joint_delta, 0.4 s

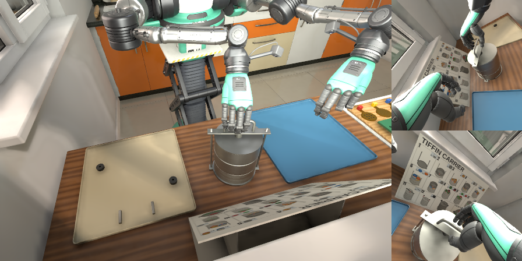R joints 98 24 -92 82 55 -84 82, 620 -75 221, -1 -2 -100, 93 -37 0, 32, tips 15 23 124, 22 70 125, 4 70 125, -13 71 122, -27 73 109. L joints 92 8 -34 17 69 -83 -64, 692 146 253, 0 -1 -100, -40 92 -1, 33, tips 15 -23 124, 24 -71 125, 6 -71 125, -10 -40 66, -21 -39 60. Torso joints 254. Base. Camera 987 -325 624, -68 22 -70, 35 94 -5

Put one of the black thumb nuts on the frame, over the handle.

R524508514504518483478500t500500500i500501500m500500500r500500500l500500500 L497502500508500498504501t500500500i500501500m500500500r500500499l500500500 B500500500
